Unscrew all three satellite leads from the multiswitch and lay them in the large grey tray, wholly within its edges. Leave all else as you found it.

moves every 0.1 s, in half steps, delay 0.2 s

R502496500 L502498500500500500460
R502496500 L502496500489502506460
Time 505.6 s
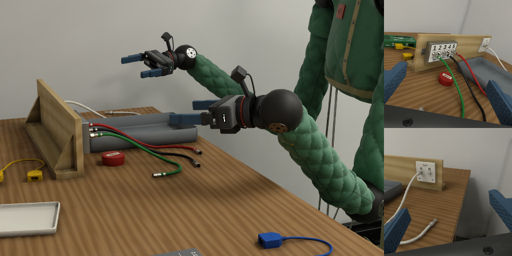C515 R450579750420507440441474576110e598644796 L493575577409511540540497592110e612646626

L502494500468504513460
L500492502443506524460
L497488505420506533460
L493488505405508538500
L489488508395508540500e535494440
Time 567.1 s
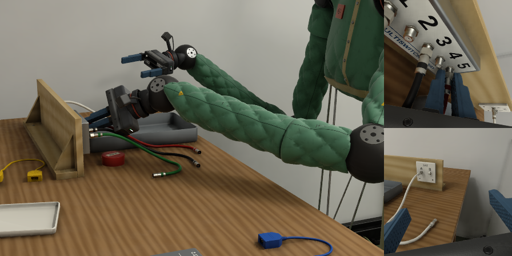C515 R450579750420507440441474576110e598644796 L432594614409540511475424560010e589587542

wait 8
L505496503496500499510
L509498505489500496507
L511498504470500489500
L511498502448500478500
L506498501422498468500
L506500501400498460500
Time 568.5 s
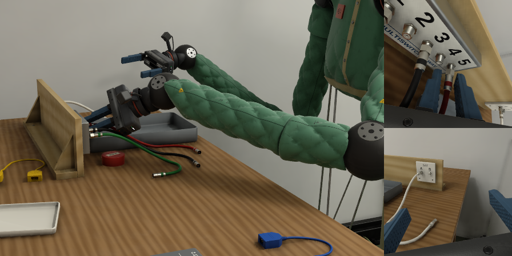C515 R450579750420507441441474576110e598644796 L434594615411546505471436571017e583581540

L506498499389500453500
L506494497389500451500
L501494494389498451500
L499494492391498453500
L495492493397498456500
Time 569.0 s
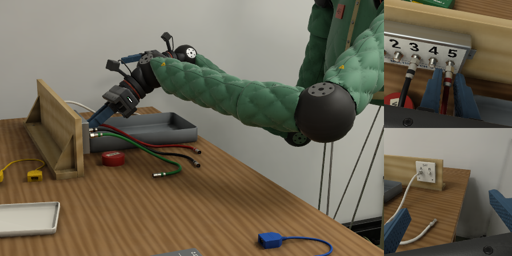C515 R449579750420507440441474576110e598644796 L435594614432557454464528589017e557562550

L495492493415498463500
L497492496450498478500
L500494498482498491500
hold
hold
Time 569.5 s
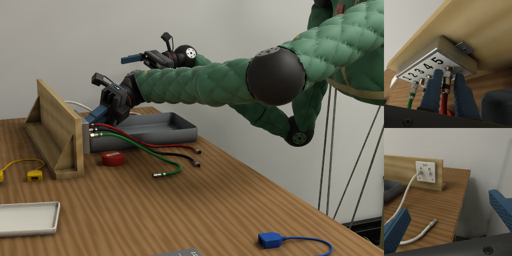C515 R449579750420507440441474576110e598644796 L433593612446529421481587545017e542551561

L502500500509500505483
L502500500524500510500
L502502500553500524500
L500502502581500535500
L500502502598500541500
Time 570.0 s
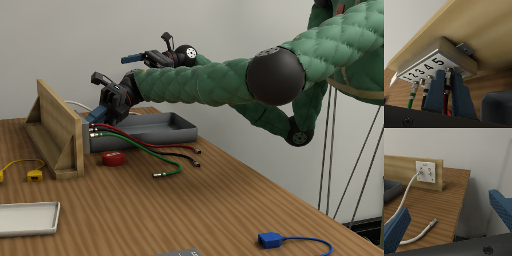C515 R450579750420507440441474576110e598644796 L433594612445536425477580555011e546555558

L501502504604500544500
L499500504607498545500
L499498506609496547500
L501498506609496545500
L503496506600498542500
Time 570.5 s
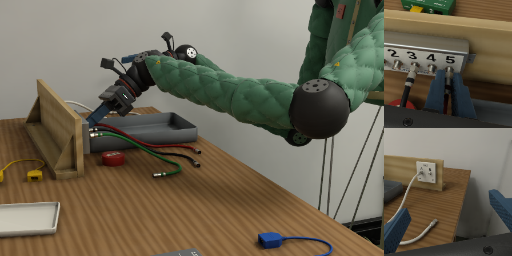C515 R450579749420507440441474576110e598644796 L433594613425560474463493593011e571572543

L505494505580498531500
L507496505554498519500
L505496505528498512500
L503496504509500507500
hold
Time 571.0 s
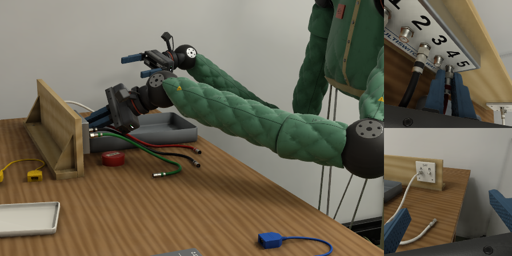C515 R449579750420507441441474576110e598644797 L433594615409541511474426562010e588587541

hold
L515494508498500498500
L529488514491500495500
L533472513476500490500
L528452512459500484500
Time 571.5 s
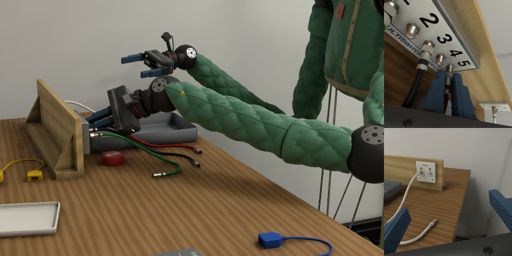C515 R450579749420507440441474576110e598644796 L435593615409540511474425561010e590586541

L526436512448500478500
L527430514445500475500
L527418514447500476500e428434508
L525404518452500478500
L518394521461498482500
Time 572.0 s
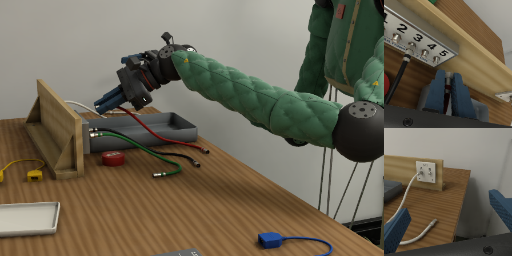C515 R450579750420507440441474576110e598644796 L442580618417555492465460585010e576570538

L512392526469500487500
L508396537476504490500
L503406552478508491500
L496430576483514495500
L489456595489522496500
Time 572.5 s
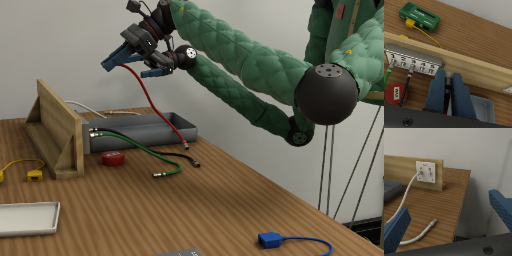C515 R450579750420507440441474576110e598644796 L445554625424560475464492593010e559553544

L485482606495528497500
L484498600500528500500
L489506579500524500500
L493504556500518500500
L499500531
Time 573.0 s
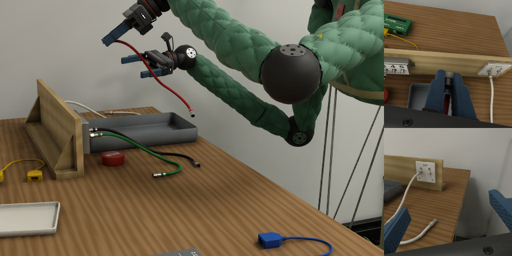C515 R449579750420507440441474576110e598644796 L442547650421560487483500599010e547550555

hold
hold
hold
hold
hold
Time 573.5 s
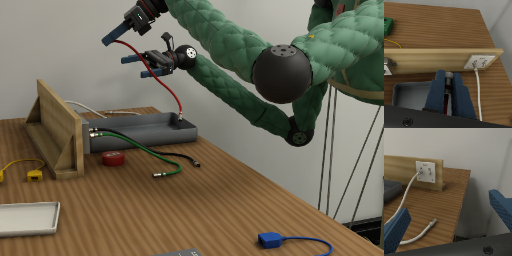C515 R450579750420507440441474576110e598644796 L441548655421560491489500599010e545550556

hold
L502496498
hold
hold
hold
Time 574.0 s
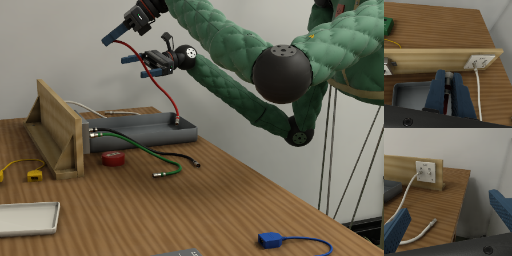C515 R450579750420507440441474576110e598644796 L441548655421560491489500599010e545550556

hold
hold
hold
hold
hold
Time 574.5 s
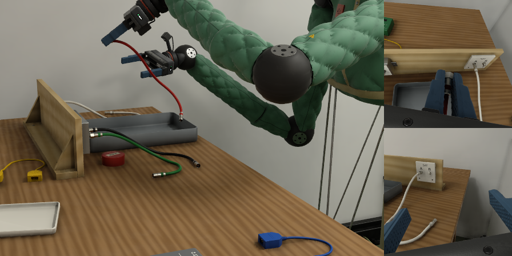C515 R450579750420507440441474576110e598644796 L441548655421560491489500599010e545550556

hold
hold
hold
hold
L504502499
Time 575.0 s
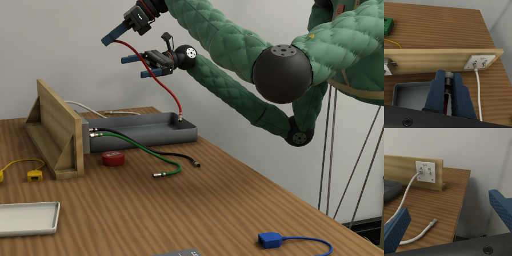C515 R450579750420507440441474576110e598644796 L441548655421560491489500599010e545550556

L502522500
L500548500
L494576499500502498500
L488596500
L478604502501500496500
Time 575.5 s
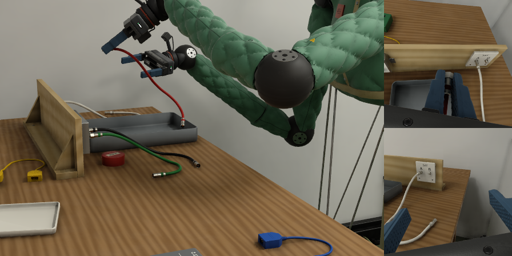C515 R450579750420507440441474576110e598644796 L440558655421561492490500599010e547555556

L468606505501500496500
L457600509501500494500
L453596512501500494500e490546540
L459600511501500494500
L469600509501500496500
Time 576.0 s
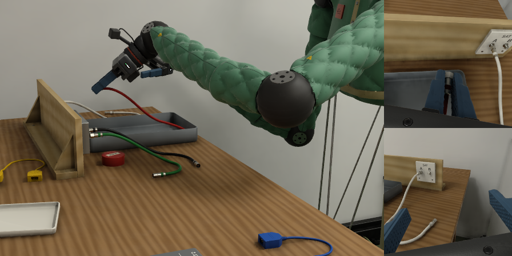C515 R450579750420507441441474576110e598644796 L430585657424565492490500599010e547566562

L483588509501500496500
L491572508501500496500
L497546505
L500530502500500498500
L502514500
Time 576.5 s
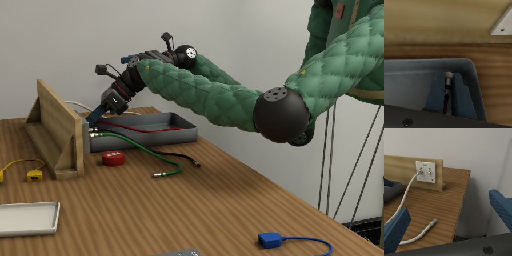C515 R450579750420507440441474576110e598644796 L425607659427568493489500599010e547575568

hold
hold
hold
L502496498500500500514
hold
hold
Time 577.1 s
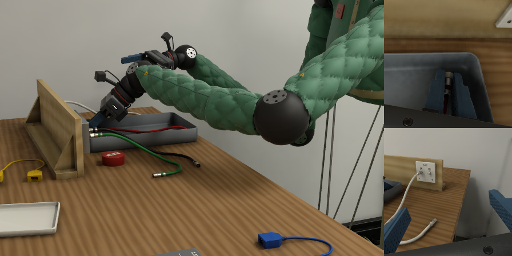C515 R450579750420507440441474576110e598644796 L425609660427568492490500599010e547575569

L502496500
L502494500
L502492500
L504480499
L508462499
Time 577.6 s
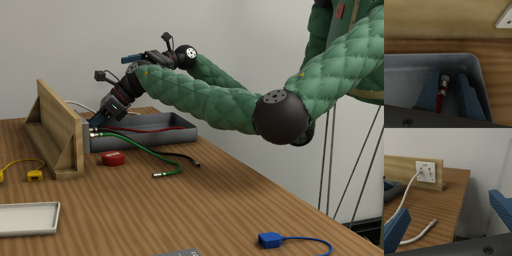C515 R450579750420507440441474576110e598644796 L425609660427568492490500599024e547575569

L513438494
L520418487498498502500
L528414463494494503500
L536434435490488502500
L540454410486484502500
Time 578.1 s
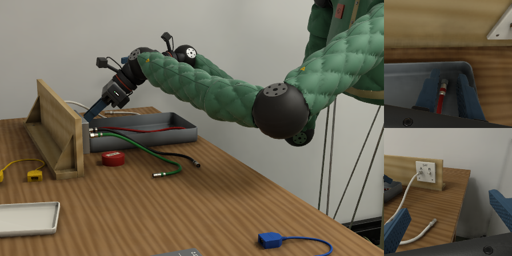C515 R450579750420507440441474576110e598644796 L428595658427568491489501599024e547568564

L543466402486482502500
L544468397484480503500
L544470397484480503500
L540474400478482502500
L536482401469484497500
